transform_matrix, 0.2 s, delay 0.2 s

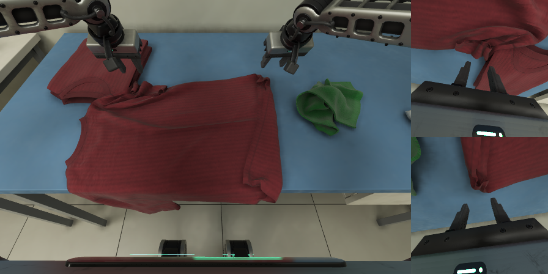R 636 -214 901, 47 4 -88, -9 100 0, 50. L 582 218 919, 34 0 -94, 1 100 0, 40. Base. Head 0 56. Camera 111 0 1259, 56 0 -83, 0 -100 0
right matrix: -0.880 -0.085 0.467 0.636 -0.075 0.996 0.041 -0.214 -0.469 0.001 -0.883 0.901; gripper: 0.050
left matrix: -0.940 0.007 0.341 0.582 0.007 1.000 -0.001 0.218 -0.341 0.002 -0.940 0.919; gripper: 0.040
base: 0.000 0.000 0.000
head: 0.001 0.979

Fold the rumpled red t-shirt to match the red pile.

right matrix: -0.890 0.082 0.449 0.634 0.074 0.997 -0.035 -0.196 -0.450 0.002 -0.893 0.881; gripper: 0.035
left matrix: -0.944 0.056 0.325 0.584 0.053 0.998 -0.016 0.219 -0.326 0.002 -0.945 0.883; gripper: 0.035
